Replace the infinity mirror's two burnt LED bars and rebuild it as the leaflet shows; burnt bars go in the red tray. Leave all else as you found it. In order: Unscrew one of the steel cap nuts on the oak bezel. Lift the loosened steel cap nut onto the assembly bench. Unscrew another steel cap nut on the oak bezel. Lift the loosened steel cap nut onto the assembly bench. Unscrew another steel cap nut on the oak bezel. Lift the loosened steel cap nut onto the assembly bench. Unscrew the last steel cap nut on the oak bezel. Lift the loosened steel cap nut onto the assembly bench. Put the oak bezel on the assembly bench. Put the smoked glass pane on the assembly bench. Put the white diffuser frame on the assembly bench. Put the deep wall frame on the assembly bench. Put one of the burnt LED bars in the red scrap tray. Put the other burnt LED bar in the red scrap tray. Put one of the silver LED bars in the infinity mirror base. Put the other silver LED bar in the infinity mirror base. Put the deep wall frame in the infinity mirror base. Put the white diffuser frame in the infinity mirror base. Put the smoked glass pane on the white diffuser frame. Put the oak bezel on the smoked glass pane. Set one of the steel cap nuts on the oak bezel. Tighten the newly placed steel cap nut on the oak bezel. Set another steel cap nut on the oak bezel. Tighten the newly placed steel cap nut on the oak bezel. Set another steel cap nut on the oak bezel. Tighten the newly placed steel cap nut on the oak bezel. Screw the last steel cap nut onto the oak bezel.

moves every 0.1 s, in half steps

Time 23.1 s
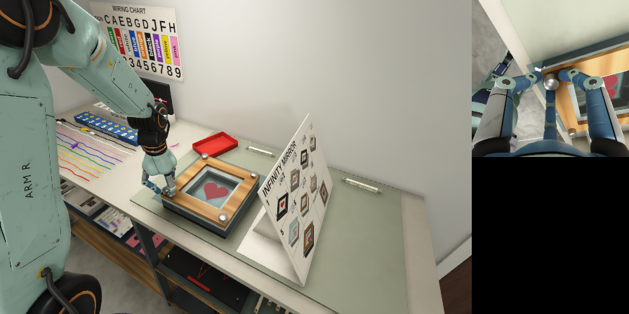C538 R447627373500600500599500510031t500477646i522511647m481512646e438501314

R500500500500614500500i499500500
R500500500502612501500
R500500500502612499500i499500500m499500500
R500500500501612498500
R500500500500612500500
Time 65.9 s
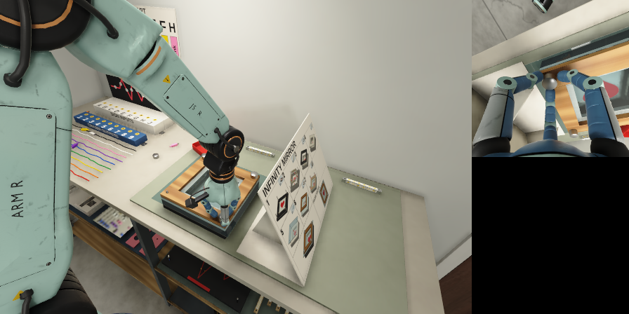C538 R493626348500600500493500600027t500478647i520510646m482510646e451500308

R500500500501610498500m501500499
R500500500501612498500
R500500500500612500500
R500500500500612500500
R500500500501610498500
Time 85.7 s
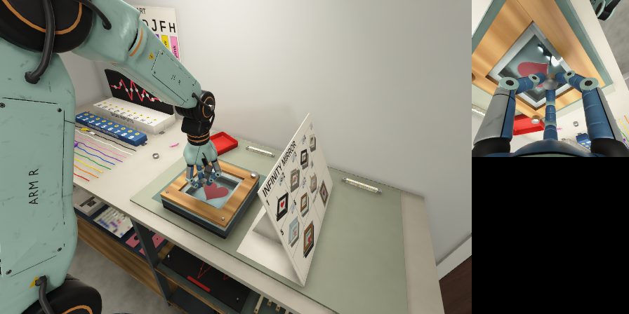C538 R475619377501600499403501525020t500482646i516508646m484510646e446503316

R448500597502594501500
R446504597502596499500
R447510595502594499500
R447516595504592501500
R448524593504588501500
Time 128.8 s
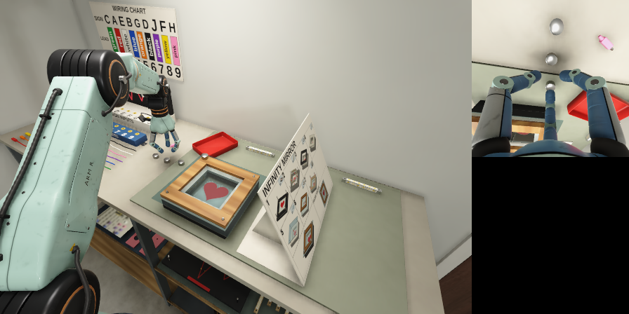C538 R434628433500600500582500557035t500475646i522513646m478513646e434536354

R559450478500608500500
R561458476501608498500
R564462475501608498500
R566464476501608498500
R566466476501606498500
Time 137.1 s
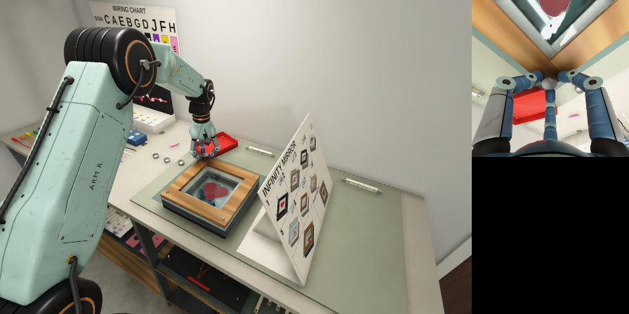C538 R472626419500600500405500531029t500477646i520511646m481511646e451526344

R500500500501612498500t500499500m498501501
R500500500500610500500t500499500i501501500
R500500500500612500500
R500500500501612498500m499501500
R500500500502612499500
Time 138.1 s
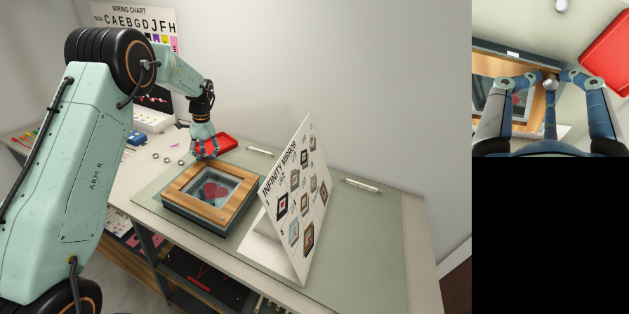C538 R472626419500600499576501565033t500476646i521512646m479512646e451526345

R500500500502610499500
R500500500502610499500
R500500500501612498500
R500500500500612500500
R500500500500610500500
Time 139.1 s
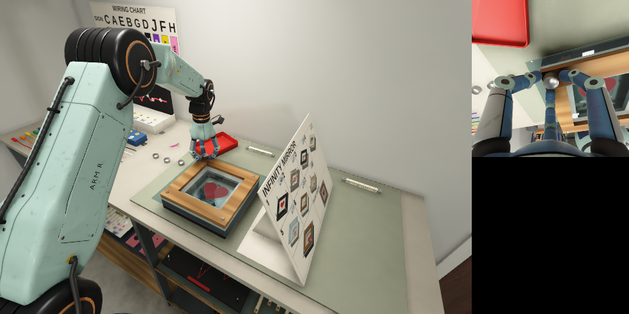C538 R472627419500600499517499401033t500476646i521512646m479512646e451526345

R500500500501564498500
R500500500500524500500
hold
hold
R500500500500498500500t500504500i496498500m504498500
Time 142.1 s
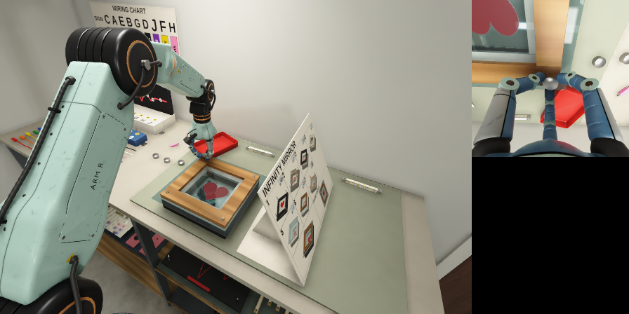C538 R473627419500600500436500577019t500482646i515511646m485507646e451526344

R494498498498386499500
R497498497500388500500
R497496497499390502500t500515493i484486490m519494490
R499496498498388501500
R499498498498388501500
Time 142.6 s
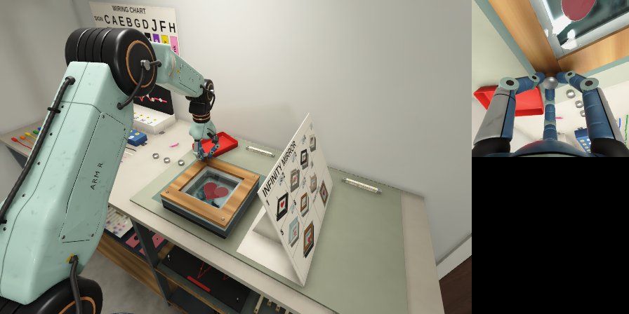C538 R472627419500600500402500481019t500482646i516510646m486507646e451526345

R499498496499390502500
R499496496499388502500
R501496498500396500500
R501498498500436500500i482487489
R501498498500476500500
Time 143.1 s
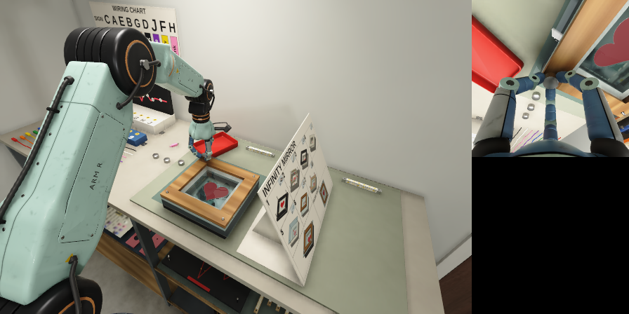C538 R472627419500600500453500411019t500482646i517509647m487508646e451526344

hold
hold
R502498499500504500500t500511494i486490492m513494493
R502498499500514500500t500504498i495497498m505498498
R501498498500552500500t500499500i501501500m499500500
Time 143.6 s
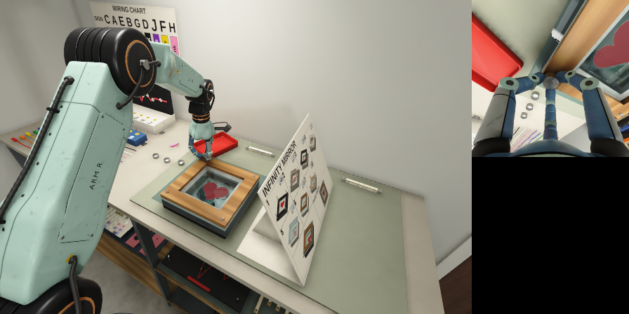C538 R472627419500600500452500412020t500481646i517510647m486508646e451526344

R501498498501590498500t500497500i503502500m497502500
R502498499501608498500t500497500m497502500
R500500500501612498500
R500500500500614500500
R500500500500612500500
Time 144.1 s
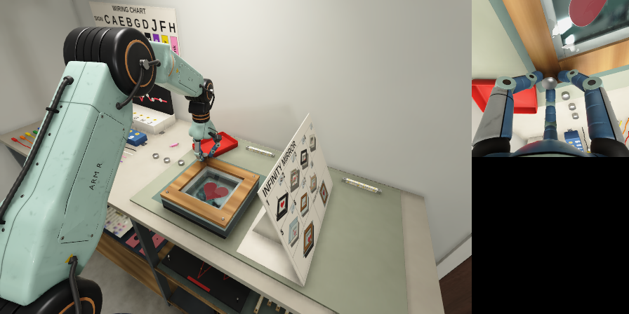C538 R472626419500600500401500490028t500477647i520511647m483510646e451526344

R500500500501612498500m498501500
R500500500501612498500
R500500500502612499500
R500500500502612499500
R500500500500614500500
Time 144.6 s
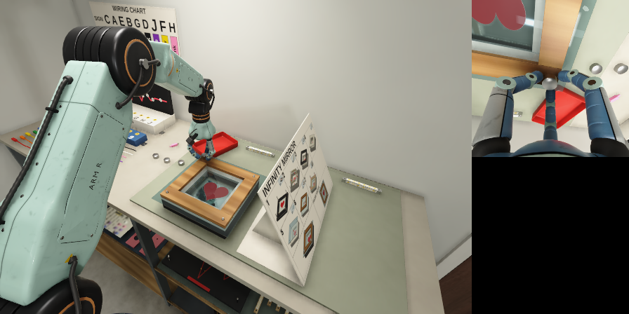C538 R472626419500600500442500581029t500477647i520511647m481511646e451525344

R500500500500612500500m499500500
R500500500500612500500
R500500500501612498500
R500500500501614498500
R500500500502610499500
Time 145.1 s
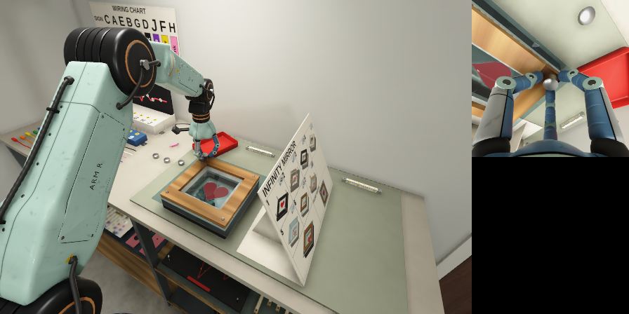C538 R472626419500600499542501591030t500477647i520511647m480511646e451526344

R500500500502612499500
R500500500500612500500
R500500500500612500500
R500500500501612498500
R500500500502612499500
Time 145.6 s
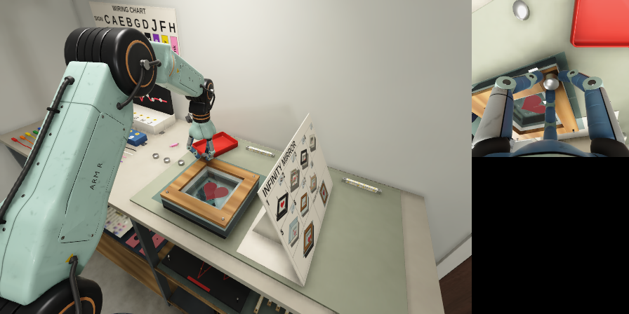C538 R472626419500600499600500508030t500477647i520511647m480511646e451526344

R500500500502612499500
R500500500501612498500
R500500500501612498500
R500500500501612498500
R500500500500612500500
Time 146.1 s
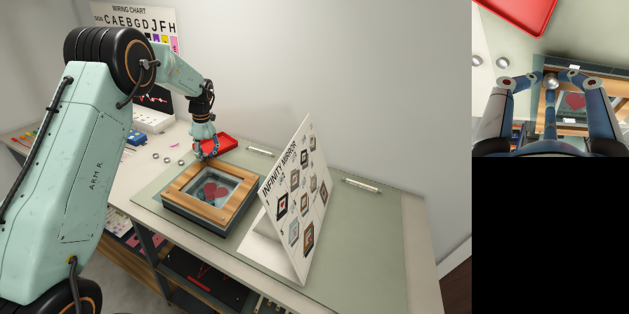C538 R472626419500600500557500418030t500477647i520511647m480511646e451526344

R500500500500614500500
R500500500501604498500
R500500500501566498500
hold
hold
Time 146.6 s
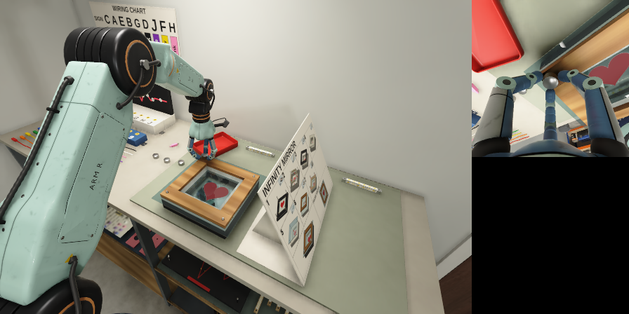C538 R472626419500600500488500401030t500477647i520511647m480511646e451526344

R500500500500500500500
hold
Rt500505500i495497500m504498500
hold
R500500500500498500500t500505500i495497500
R500500500500496500500t500500499i499500499m504498500
R500500500500486500500t500499499m504498500
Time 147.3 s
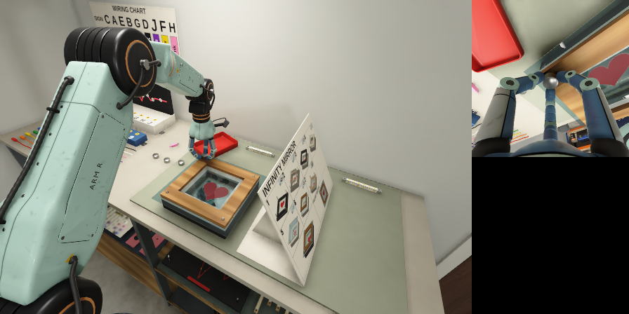C538 R472626419500600500490500401023t500480647i517510648m484510647e451526344

R500500500500450500500t500504499i495497498m502499499
R500500500499410502500t500510497i488492495m508495496
R500500500499392502500t500514495i483489491m514492492
R500500500499388502500t500514494i482488490m516492491
R498498499500388500500t500515493i481487489m518491490
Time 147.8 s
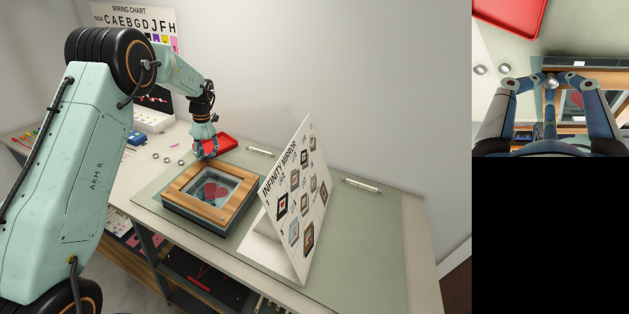C538 R472626419500600500563500422020t500482647i515511647m485508646e451526344

R500498500500388500500i481486488m518491489
R500498500499388502500i481485488
R499498502499388502500
R498498501499388502500
R498498501499388502500
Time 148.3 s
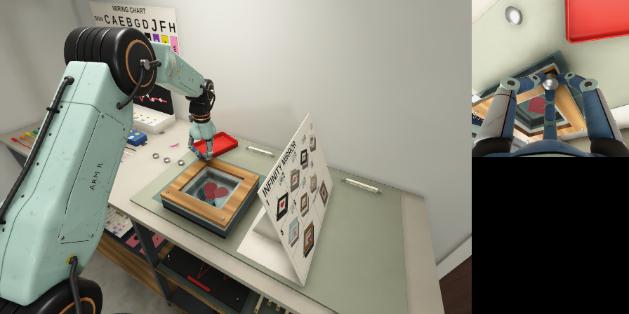C538 R472626418500600500599500516019t500483646i514511647m484508646e451526344

R498498501498388501500
R498498501500388500500
R498498501500388500500m520492489
R498498499499388502500
R498498499498388501500
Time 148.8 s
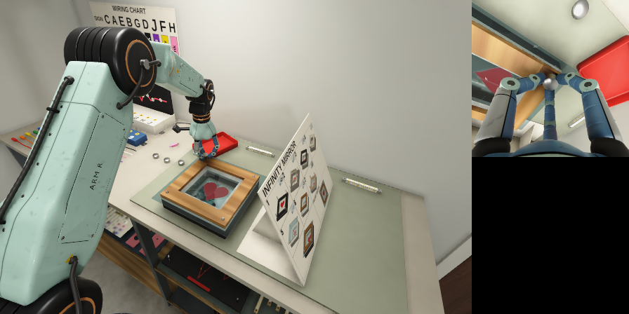C538 R472626419500600500535500594019t500483646i514511647m484508646e451526344

R496498501498388501500
R496498501499388502500
R498496499499388502500t499515492i484485489m520493490
R498496499500390500500
R496498499500388500500
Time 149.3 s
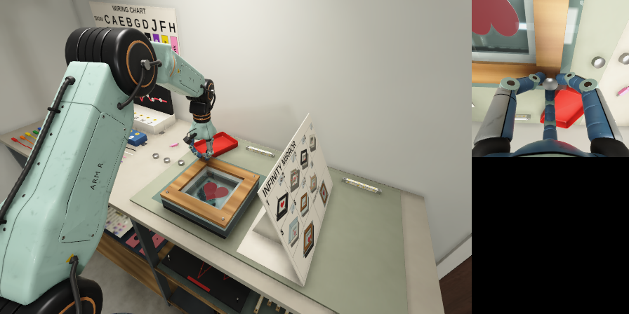C538 R472626419500600500436500577019t500482647i514510646m484508646e451526344

R496496499500386500500
R498496499498388501500
R498498499498388501500
R498498499500386500500
R499496498500388500500
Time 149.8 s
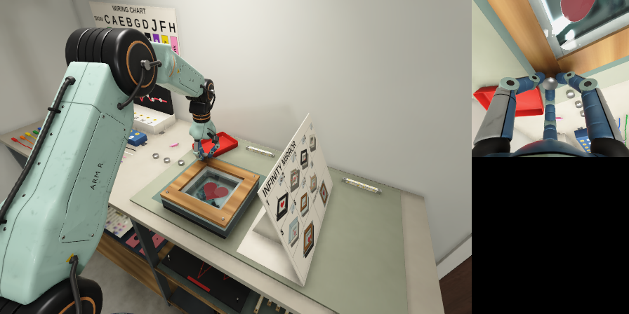C538 R472626419500600500402500482019t500482646i515510647m485508646e451526344

R499496498500388500500
R498496499499388502500
R500496500499396502500
R500498500500436500500
R500496500500476500500
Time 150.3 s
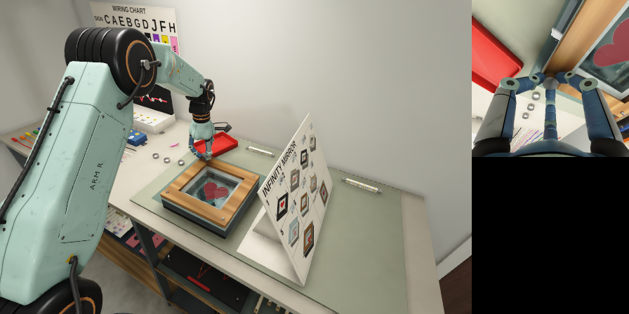C538 R472626419500600500454500411019t500482646i516510647m486509646e451526344

Rt499514493i483488490m514494492
Rt499512494i486490492m511496494
Rt499512494
Rt499512495
Rt499512495
R501494498
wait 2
R500494500500504500500t499510496i488492494m510496496
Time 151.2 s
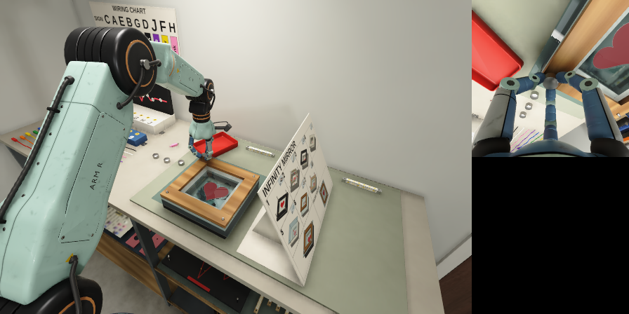C538 R472626419500600500455500411020t500482647i516510647m485509646e451526344

R500494500500514500500t500503499i496497499m503499499
R501496498501550498500t500499500i501500500m499500500
R499496498501590498500t500497500i502501500m497501500
R499498498501610498500t500496499i503502499m497501499
R500500500500610500500
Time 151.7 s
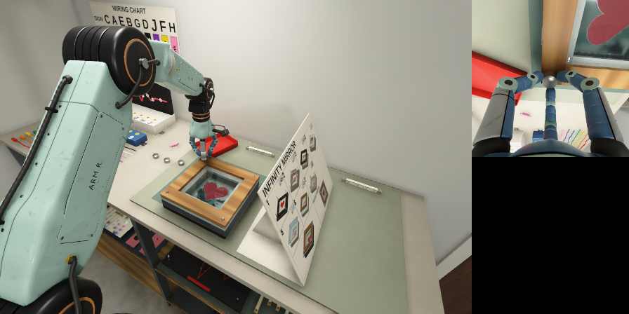C538 R472625418500600500413500450026t500478647i519511647m483510646e451525344

R500502500500610500500
R500502500501614498500
R500500500501612498500m499500501
R500500500501612498500
R500500500500612500500m499500501
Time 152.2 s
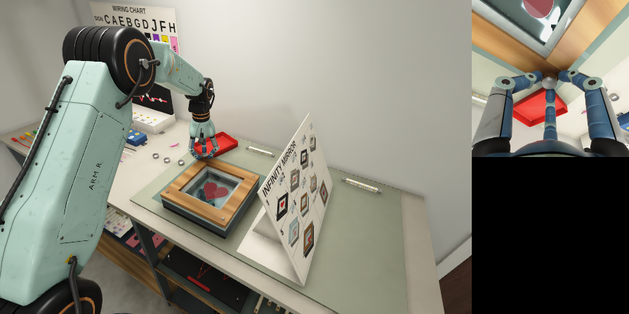C538 R472625419500600500414500551030t500477646i520512647m481511646e451525344

R500500500502612501500
R500500500501612498500
R500500500501612498500
R500500500501612498500
R500500500502612501500
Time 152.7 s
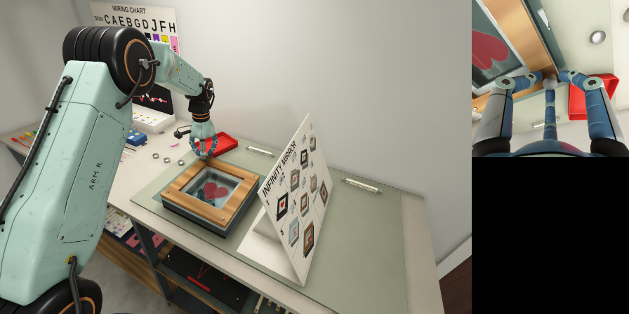C538 R472625419500600500502500600030t500477646i520512647m480511647e451525344

R500500500502610501500
R500500500501612498500
R500500500501612498500
R500500500501612498500
R500500500500612500500
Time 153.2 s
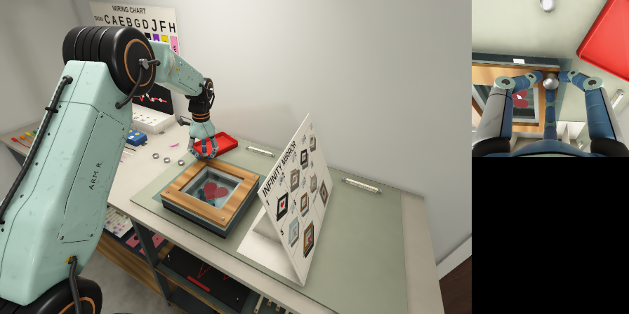C538 R472625419500600500587500548030t500477646i520512647m480511647e451525344

R500500500502612501500
R500500500502610499500
R500500500501612498500
R500500500501614498500
R500500500501614498500
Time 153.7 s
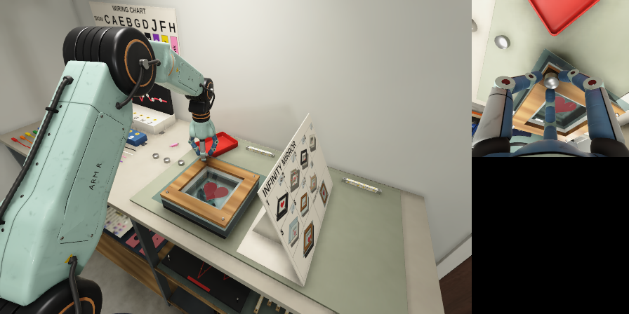C538 R472626419500600500585500447030t500477646i520512647m480511647e451525344

R500500500501610498500
R500500500501610498500
R500500500502612499500
R500500500502604501500
R500500500500566500500
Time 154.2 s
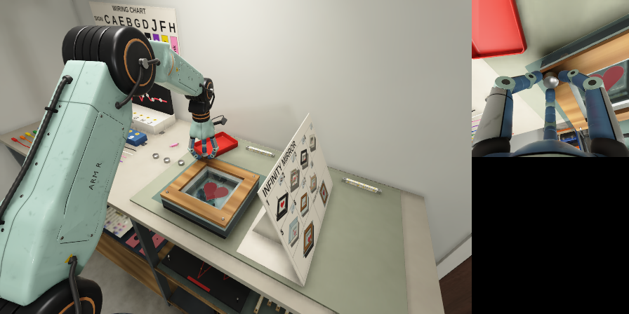C538 R472625419500600500499500400030t500477646i520512647m480511647e451525344

hold
R500500500500504500500
R500500500500500500500
Rt500504501i495497500m505497500
hold
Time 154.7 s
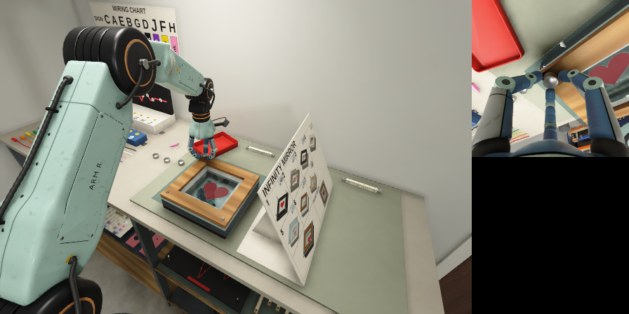C538 R472626419500600500488500401028t500477647i520512647m481511647e451525344

R500500500500498500500t500505500i495497500m505497500
R500500500500496500500i499499499m505497499
R500500500500486500500t500505498i494496497m506497497
R500500500500450500500t500510495i486492493m512493493
R500500500500410500500t500512495i484490492m514492492
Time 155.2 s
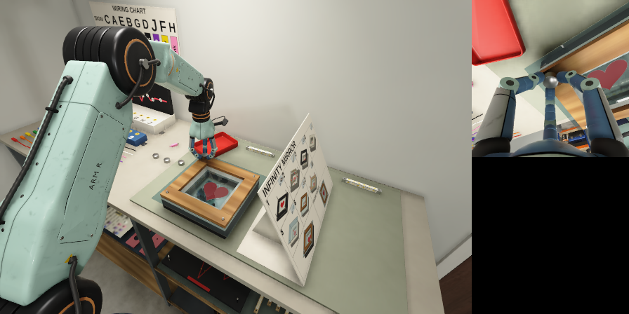C538 R472626419500600500506500400021t500481647i517510647m485508647e451525344

R500500500499392502500t500512495i484490492m515493492
R500498500499390502500t500513494i483488490m517492490
R500498500499388502500t500514493i482487489m519491489
R500498500500388500500t500515493i481486488m520491488
R499498502500386500500t500514493
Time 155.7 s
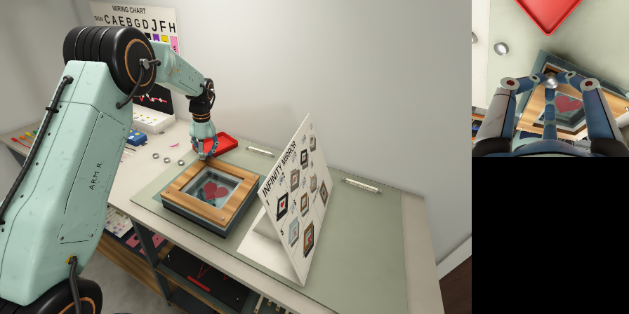C538 R472626418500600500589500454020t500482646i516511647m485508647e451525344

R498498501498386501500
R498498501498390501500
R498498501499388502500
R498498501499388502500
R498498501499390502500
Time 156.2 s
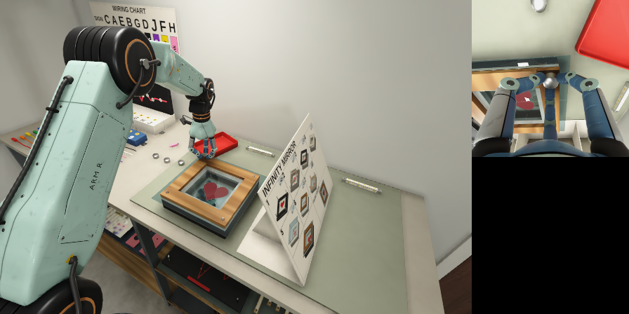C538 R472626418500600500584500555020t500482646i516511647m485508647e451525344

R498498501499388502500m521492488
R498498501499388502500
R496498501499388502500
R496498501499390502500
R496498499498388499500i483486489
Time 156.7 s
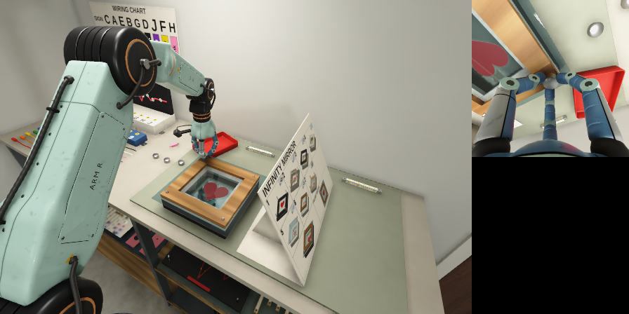C538 R472626419500600500493500600020t500482646i515510646m484508647e451525344

R496498499498388499500
R496498499499388502500
R496498499499388502500i483486489m522493488
R496498499498388501500
R496498499498388501500
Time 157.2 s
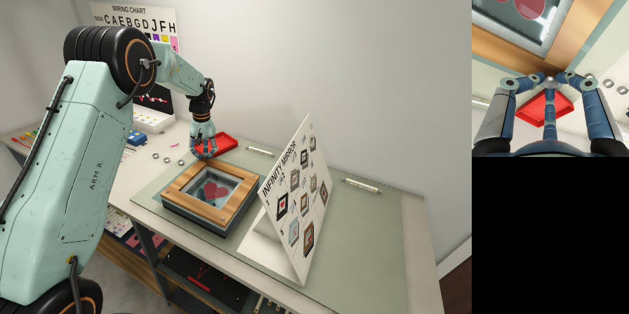C538 R472625419500600500410500543020t500482646i516510646m485508646e451525344

R497498497499388502500
R499498498500390500500
R499498498500390500500
R499498498498388501500
R499498498498388501500
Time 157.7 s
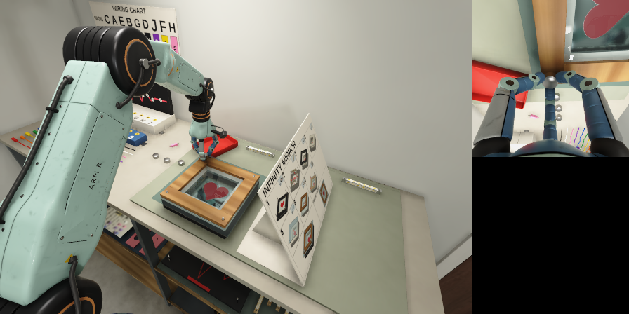C538 R472625419500600500418500443020t500481646i516509647m485508646e451525344

R499498498500396500500
R501498498500436500500
R501498498500476500500
hold
hold
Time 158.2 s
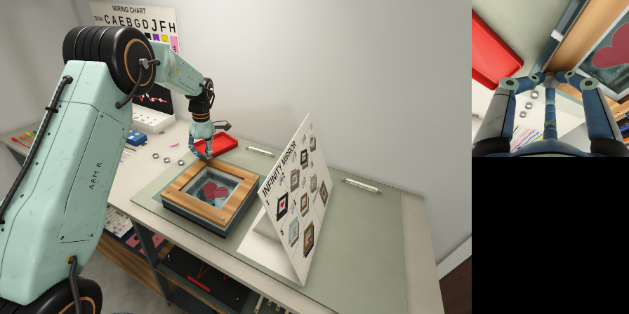C538 R472625419500600500455500411020t500481646i516509647m486508646e451525344

R500498500500504500500t500510496i488491493m514496493
R500498500500514500500t500503499i496497498m505499498
R501498498500552500500t500499500i501500500m499500500
R501500498500592500500t500497500i502502500m497501500
R500500500501612498500t500497500i502502500m497501500
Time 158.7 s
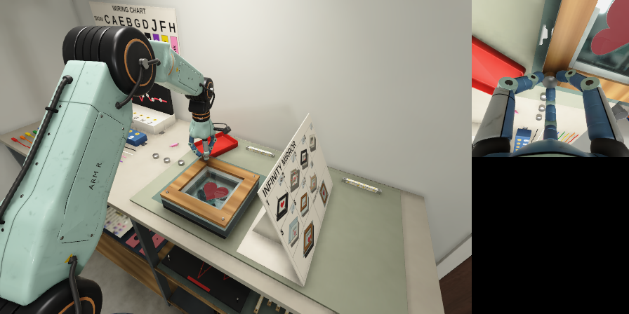C538 R472625419500600500425500433024t500479647i518509647m484510647e451525344

R500500500501616498500
R500500500501614498500
R500500500500614500500m498501500
R500500500502616501500
R500500500501618498500
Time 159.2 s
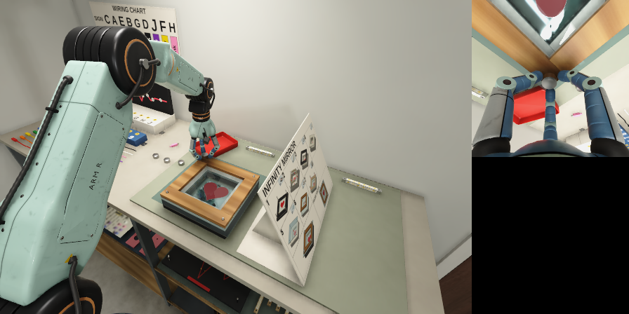C538 R472625419500600500407500536029t500477647i520511647m481511647e451525344

R500500500501614498500
R500500500501614498500
R500500500501616498500
R500500500502608501500m499500500
R500500500502566501500
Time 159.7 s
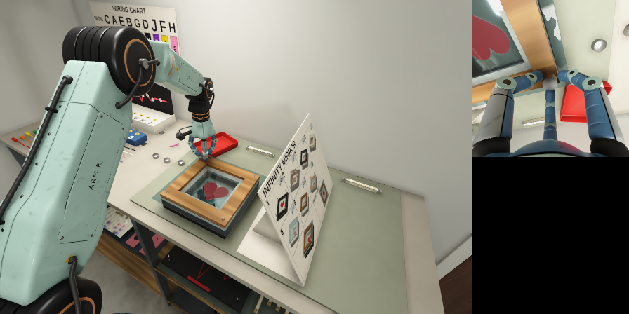C538 R472625419500600500485500599029t500477647i520511647m481511647e451525344

R500500500500524500500
hold
hold
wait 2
R500502500
hold
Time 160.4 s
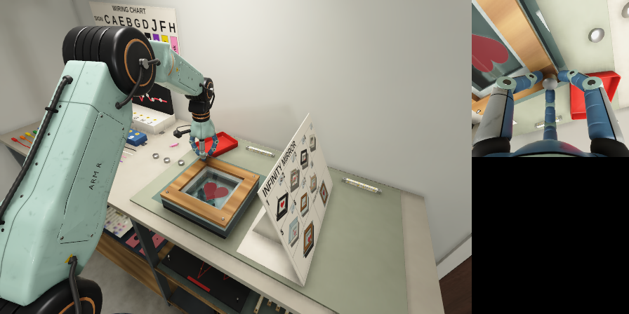C538 R472625419500600500496500600030t500477647i520511647m480511647e451525344

R500502500
hold
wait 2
Rt500506500i494497500m505498500
R500500500500498500500
R500500500500496500500t500506500m505498500
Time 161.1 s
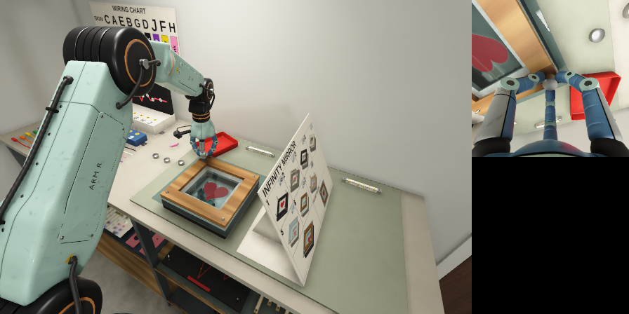C538 R472626419500600500495500600023t500481647i516509647m482510647e451525344

R500500500500486500500t500501499i497498499m500500499
R500500500500448500500t500507497i492495496m508495496
R500500500499408502500t500513494i485491491m516491491
R500500500499390502500t500515492i482490489m520490489
R500500500500384500500t500516492i481489489m521489489
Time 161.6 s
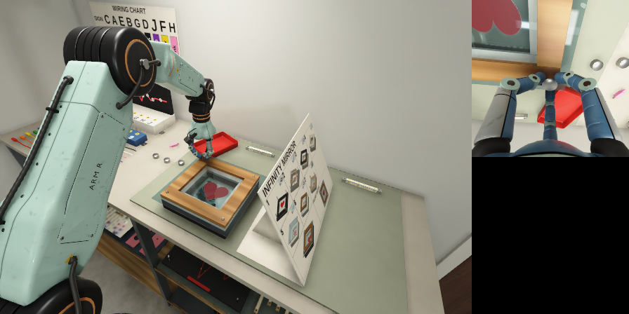C538 R472626418500600500432500574020t500482646i514508646m483510646e451525344

R499498502500384500500
R499498502498384501500
R499498502499386502500i481490489m519489489
R499498502500384500500
R498498501500386500500
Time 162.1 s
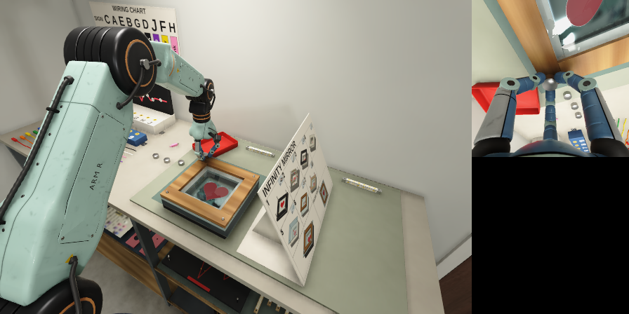C538 R472626418500600500403500474019t500482646i515507646m484509646e451525344

R497498503499386502500
R497498503499384502500
R496496501499392502500
R496494501500432500500
R496490501500476500500
